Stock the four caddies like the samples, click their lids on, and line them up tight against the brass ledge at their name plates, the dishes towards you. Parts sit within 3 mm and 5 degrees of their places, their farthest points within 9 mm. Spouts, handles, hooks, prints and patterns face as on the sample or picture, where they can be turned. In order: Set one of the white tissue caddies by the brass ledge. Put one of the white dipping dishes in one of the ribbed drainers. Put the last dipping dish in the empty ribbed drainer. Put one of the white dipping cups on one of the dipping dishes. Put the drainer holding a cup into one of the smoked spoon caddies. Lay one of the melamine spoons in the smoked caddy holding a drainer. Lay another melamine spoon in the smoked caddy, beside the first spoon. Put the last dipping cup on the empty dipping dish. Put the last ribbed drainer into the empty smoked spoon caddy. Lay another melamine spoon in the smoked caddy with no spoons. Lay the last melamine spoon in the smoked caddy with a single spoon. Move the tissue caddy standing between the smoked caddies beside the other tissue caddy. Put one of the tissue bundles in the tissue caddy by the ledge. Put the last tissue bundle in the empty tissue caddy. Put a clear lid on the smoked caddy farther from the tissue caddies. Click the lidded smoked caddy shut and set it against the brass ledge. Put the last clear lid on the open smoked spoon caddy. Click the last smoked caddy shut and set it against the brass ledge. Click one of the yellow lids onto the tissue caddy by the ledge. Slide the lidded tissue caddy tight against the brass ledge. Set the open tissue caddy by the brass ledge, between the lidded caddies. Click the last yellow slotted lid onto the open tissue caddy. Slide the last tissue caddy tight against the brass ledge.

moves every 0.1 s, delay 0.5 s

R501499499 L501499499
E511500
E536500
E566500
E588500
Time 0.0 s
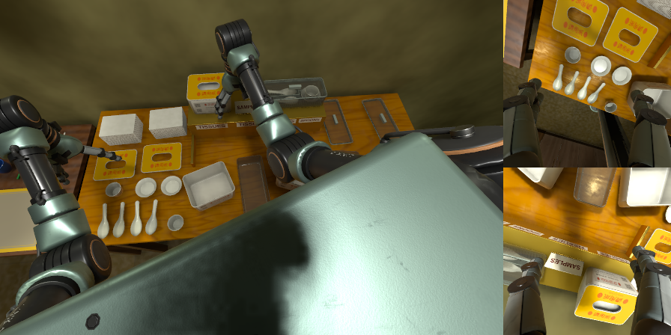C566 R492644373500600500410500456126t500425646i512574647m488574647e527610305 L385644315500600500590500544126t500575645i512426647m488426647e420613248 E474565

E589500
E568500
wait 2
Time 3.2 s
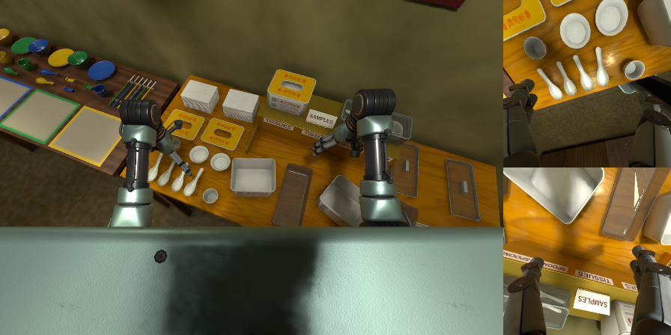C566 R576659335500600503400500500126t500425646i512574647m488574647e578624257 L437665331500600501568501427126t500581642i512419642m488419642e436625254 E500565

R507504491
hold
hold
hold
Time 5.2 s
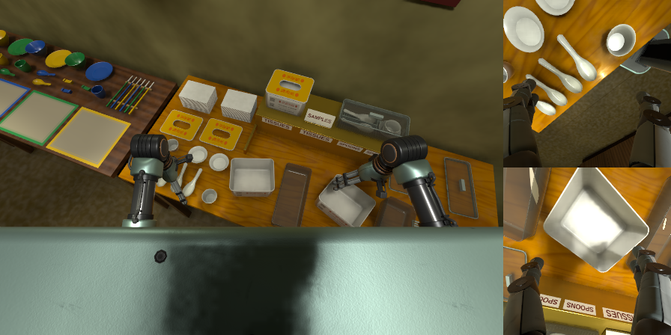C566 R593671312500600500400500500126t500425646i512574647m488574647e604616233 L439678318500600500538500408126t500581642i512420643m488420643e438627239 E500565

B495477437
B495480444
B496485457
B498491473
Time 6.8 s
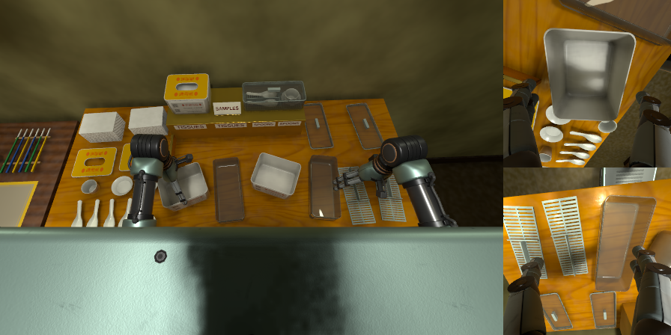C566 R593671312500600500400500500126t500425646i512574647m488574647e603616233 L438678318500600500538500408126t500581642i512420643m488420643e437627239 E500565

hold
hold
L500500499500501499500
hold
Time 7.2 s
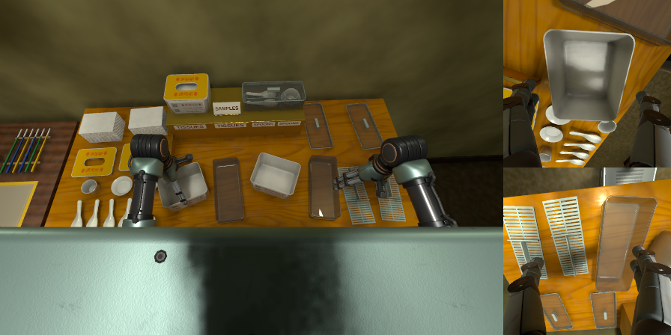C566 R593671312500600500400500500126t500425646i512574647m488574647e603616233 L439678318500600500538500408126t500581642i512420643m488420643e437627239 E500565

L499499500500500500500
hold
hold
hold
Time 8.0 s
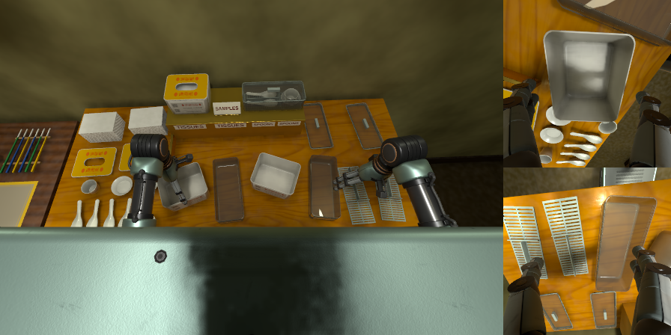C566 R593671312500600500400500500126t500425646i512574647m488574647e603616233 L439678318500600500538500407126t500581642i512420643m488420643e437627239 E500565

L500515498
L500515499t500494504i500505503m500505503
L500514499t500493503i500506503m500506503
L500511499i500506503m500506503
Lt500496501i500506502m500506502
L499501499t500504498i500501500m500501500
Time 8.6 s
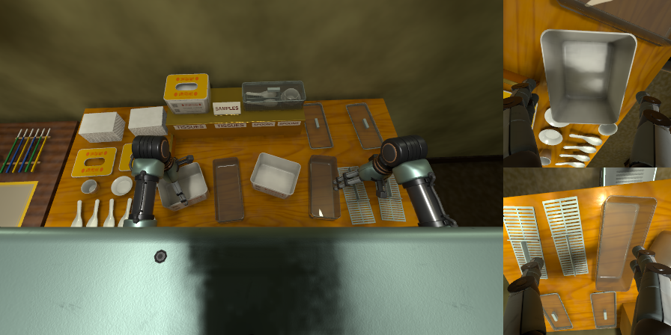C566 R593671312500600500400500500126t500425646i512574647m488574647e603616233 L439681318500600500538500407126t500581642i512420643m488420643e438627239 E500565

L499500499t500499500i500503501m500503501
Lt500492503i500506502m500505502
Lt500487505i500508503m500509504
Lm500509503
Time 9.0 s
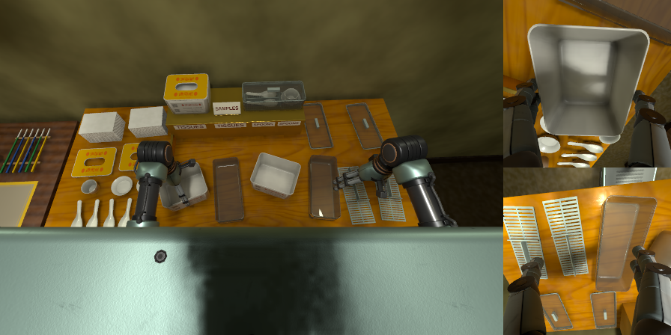C566 R593671312500600500400500500126t500425646i512574647m488574647e603616233 L439687318500600500538500407126t500576645i512424646m488424646e438627239 E500565

Lt500485505i500512503m500514503
Lt500485505
L500499499
L500493499i500510503m500511503
L499485500
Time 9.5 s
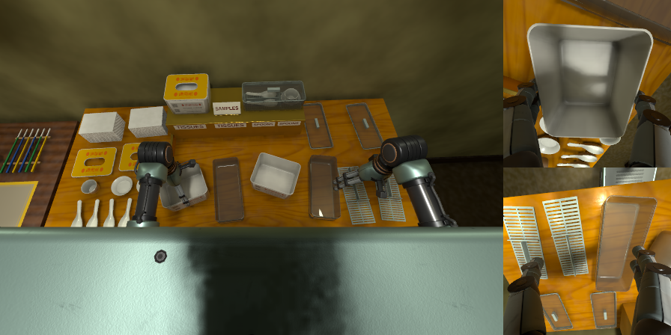C566 R593671312500600500400500500126t500425646i512574647m488574647e603616233 L439687318500600500538500407126t500575645i512426646m488426646e438627239 E500565

L497475505501501500500
L494468511501503500500
L488471522500505500500
L484478532500507500500
L485485539500509500500
L490490542500511500500
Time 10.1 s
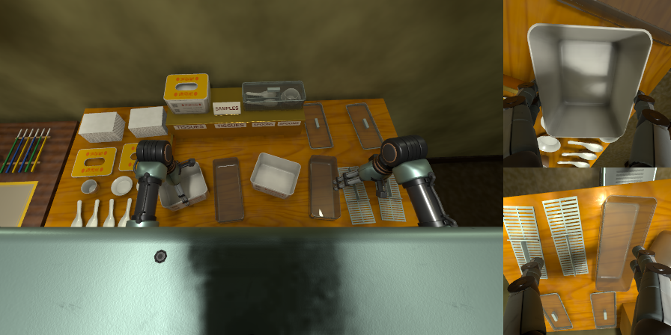C566 R593671312500600500400500500126t500425646i512574647m488574647e603616233 L439684318500600500538500407126t500576645i512428646m488429646e438627239 E500565

L501491543500511501500
L512492542501511501500
L520496536501510500500
L522503531501509500500
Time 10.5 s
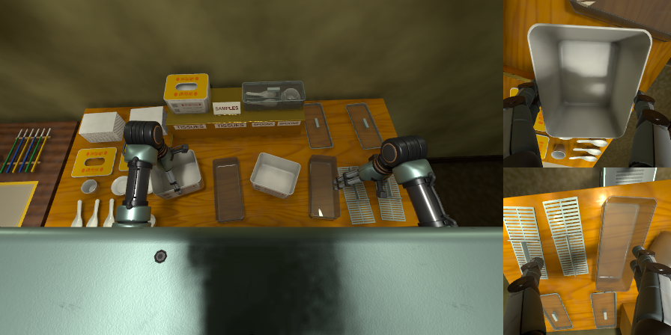C566 R593671312500600500400500500126t500425646i512574647m488574647e603616234 L434673327500600500531500405126t500575645i512428646m488428646e433626249 E500565

L518517523501506500500
L513528516501504500500
L507530508
L502525502500501500500
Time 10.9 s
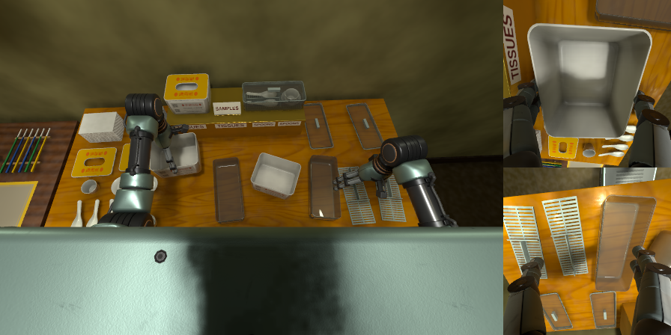C566 R593671312500600500400500500126t500425646i512574647m488574647e604616233 L435670345500600500516500401126t500575645i512428646m488428646e436622266 E500565

L500514499
hold
L500499499501500500500
hold
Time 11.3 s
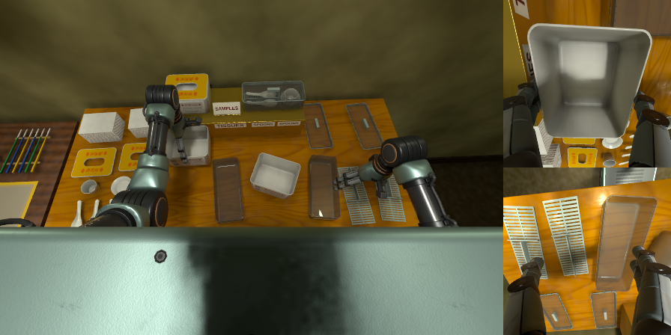C566 R593671312500600500400500500126t500425646i512574647m488574647e603616233 L442676356500600500506500400126t500575645i512428646m488428646e442618276 E500565

hold
hold
hold
hold
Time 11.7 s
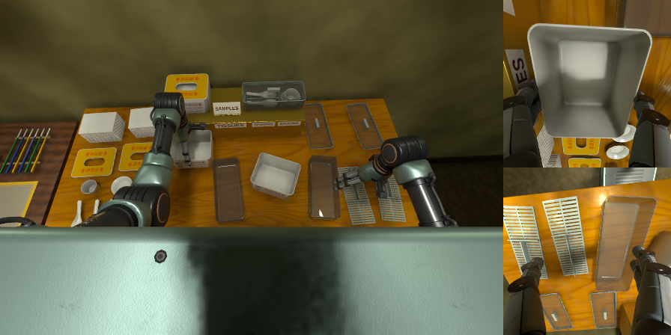C566 R593671312500600500400500500126t500425646i512574647m488574647e604616233 L443684357500600500505500400126t500575645i512428646m488428646e443617278 E500565

L496502498500500499500i500509503
L493505497499500499500t500488504i500506502m500508503
L493507498t500496502i500502501m500503501
L495506499t500501500i500499500m500499500
L497503499t500502499i500498500m500498500
Lt500503499i500497500m500497500
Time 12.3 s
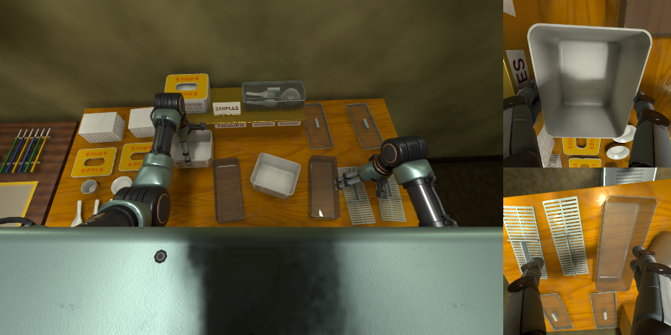C566 R593671312500600500400500500126t500425646i512574647m488574647e603616233 L443684357500600500505500400126t500575645i512428646m488428646e443617278 E500565

Lt500504498i500497499m500497499
Lt500504498i500496498m500495498
Lt500501499m500496498
Li500498499m500498499
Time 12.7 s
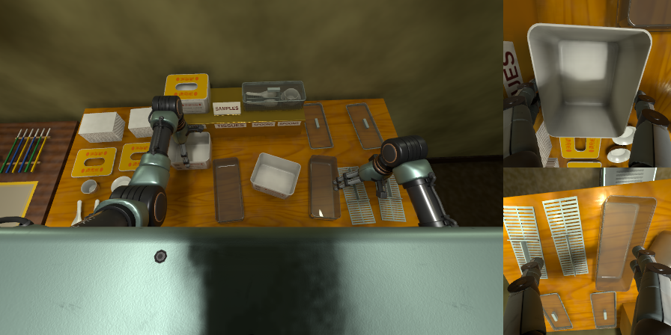C566 R593671312500600500400500500126t500425646i512574647m488574647e604616233 L441687357500600499505499400126t500577644i512426646m488427646e441617278 E500565

hold
Lt500499500
hold
hold
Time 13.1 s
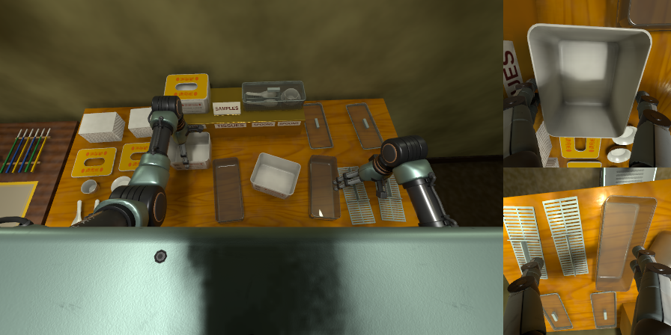C566 R593671312500600500400500500126t500425646i512574647m488574647e603616233 L440687357500600499505499400126t500581642i512422645m488422645e441617278 E500565

L500493499
L500485499t500496503i500505503m500505503
L499476499t500488503i500513503m500512503
L497471498500501500500i500513502m500513502
L490473494500503500500t500491501i500511501m500512501
L481481489499505499500t500497500i500511500m500511500
L467490483499508499500t500496500i500511500m500511500
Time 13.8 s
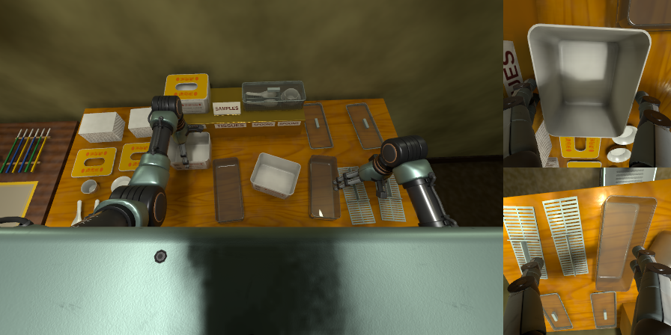C566 R593671312500600500400500500126t500425646i512574647m488574647e603616233 L441686357500600499505499400126t500580642i512421644m488421644e441617278 E500565

L456499477500512500500t500492500i500509500m500504500
L449506473500516500500t500491500i500504500m500504500
L447509473500518500500t500491500i500502500m500503500
L447510473501520500500t500499501i500504500m500505500
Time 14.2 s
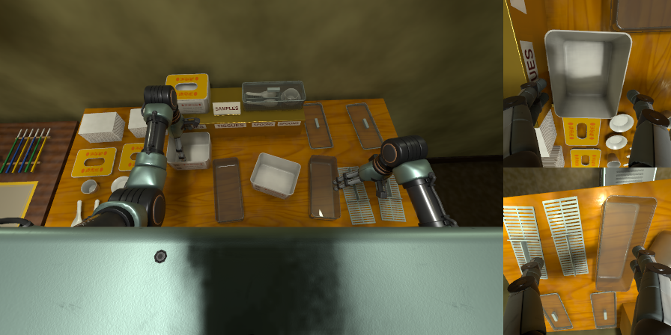C566 R593671312500600500400500500126t500425646i512574647m488574647e603616233 L439675356500600500503500400117t500568645i512434647m488435647e439618276 E500565

L449510473501520500500t500501500i500501500m500502500
L449510472500520500500t500498500
L450511473500519500500t500492500i500506500m500506500
L448513473500518500500t500497500i500499500m500499500
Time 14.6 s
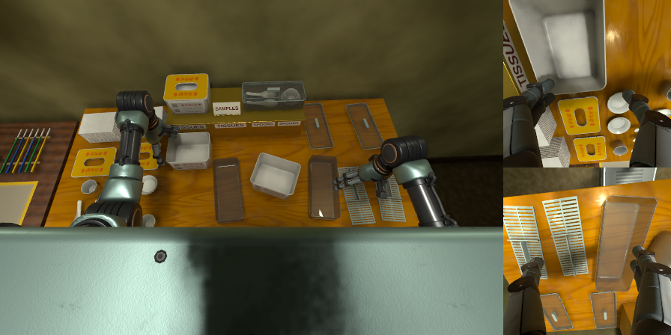C566 R593671312500600500400500500126t500425646i512574647m488574647e603616233 L422674347501600499486499401100t500561646i512445647m488443647e426619268 E500565

L450515474500517500500t500495500i500504500m500504500
L458521477500513500500t500502500i500497500m500497500
L467526482500509500500
L479527488500506501500
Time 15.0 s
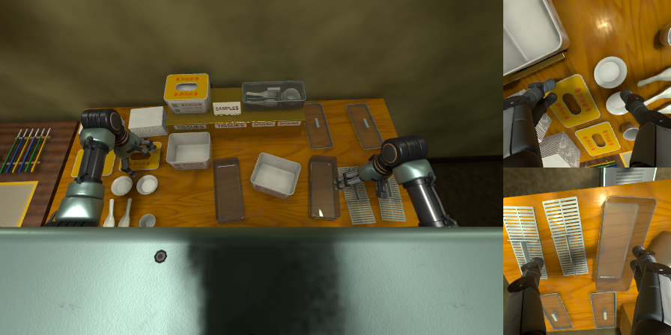C566 R593671312500600500400500500126t500425646i512574647m488574647e604616233 L400679337501600500458500409095t500558646i512446647m488446647e408616258 E500565

L491522494
L498514497500501501500
hold
hold
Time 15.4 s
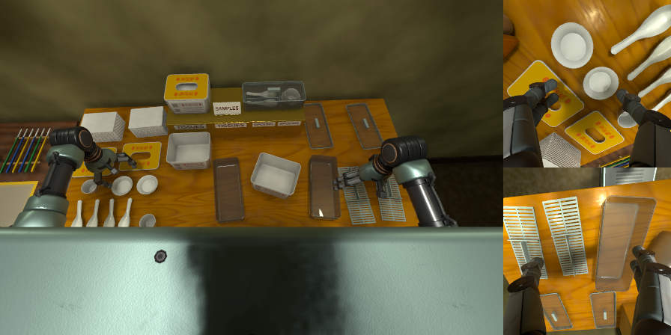C566 R593671312500600500400500500126t500425646i512574647m488574647e604616233 L380686326501600499437500422087t500553646i512449647m488449647e396610251 E500565

hold
hold
hold
hold
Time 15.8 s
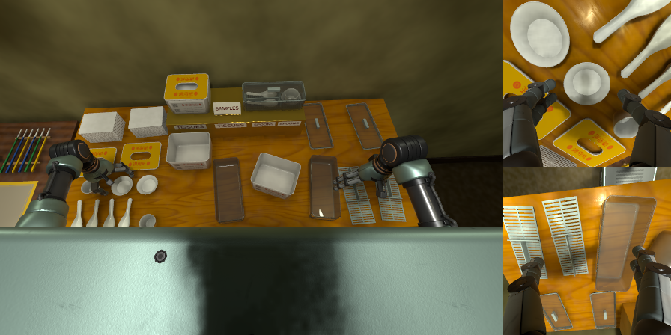C566 R593671312500600500400500500126t500425646i512574647m488574647e604616233 L374696323500600499433500426092t500555646i512447647m488446647e397611252 E500565

hold
hold
L501498500
hold
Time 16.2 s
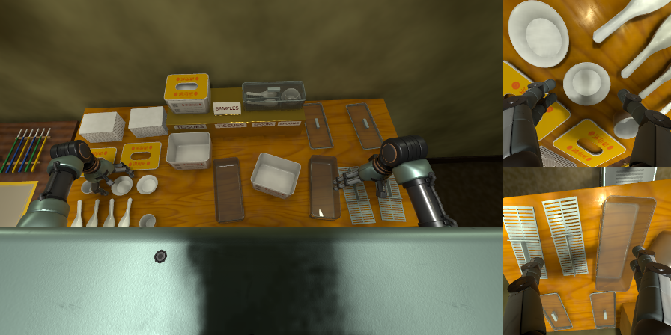C566 R593671312500600500400500500126t500425646i512574647m488574647e604616233 L374696323500600499433499426092t500555646i512447647m488446647e397611252 E500565

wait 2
L500507499501500500500
L500515498
L500518498501500500500
L500515499
L501508499
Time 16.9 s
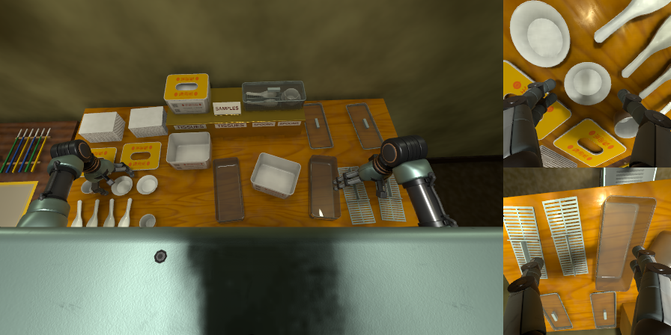C566 R593671312500600500400500500126t500425646i512574647m488574647e604616233 L374696323500600499433499426092t500555646i512447647m488446647e397611252 E500565

hold
hold
Lt500495500i500503500m500503500
Lt500488500i500511500m500511500
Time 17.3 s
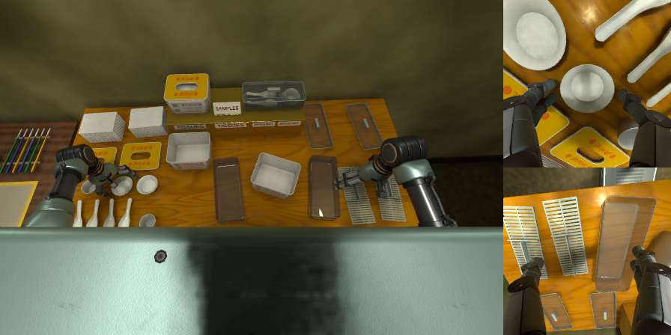C566 R593671312500600500400500500126t500425646i512574647m488574647e604616233 L374702323500600500433500426092t500555646i512446647m488446647e399612254 E500565

Lt500498500i500501500m500501500
Lt500500499i500501500m500501500
Lt500496499i500504500m500504500
Li500504499m500504499
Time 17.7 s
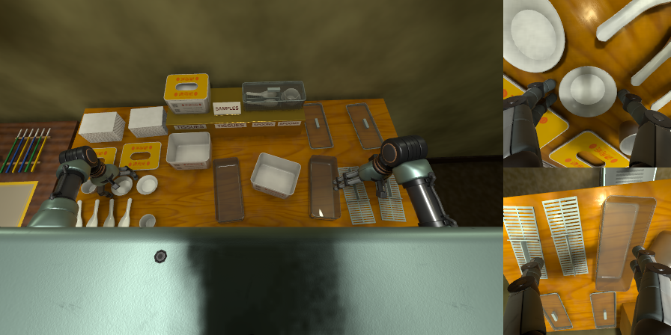C566 R593671312500600500400500500126t500425646i512574647m488574647e604616233 L374703323500600500433500426092t500555646i512447647m488446647e400613254 E500565

Lt500497500i500504500m500504500
Lt500503500i500500499m500504500
Lt500502500i500501500m500501500
hold
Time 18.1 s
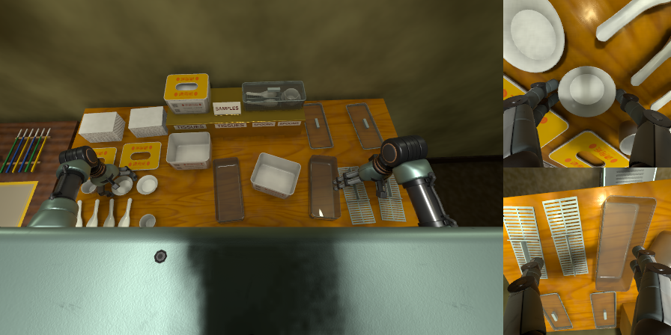C566 R593671312500600500400500500126t500425646i512574647m488574647e604616233 L374703323500600500433500426083t500550646i512451647m488450647e400613254 E500565

Lt500498500i500502500m500501500
Li500502500
Lt500498500
Lt500498500i500502500
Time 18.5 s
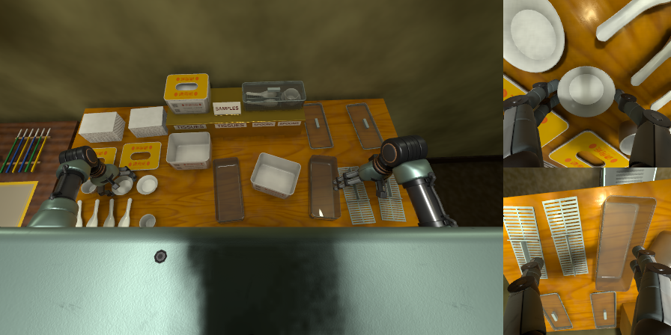C566 R593671312500600500400500500126t500425646i512574647m488574647e604616233 L374703323500600500433500426076t500548646i512454646m488456647e400613254 E500565

hold
L500498499
L500492499
L500484499i500502500
L500471499
L500461499
L500454499
L501453499
L501460499
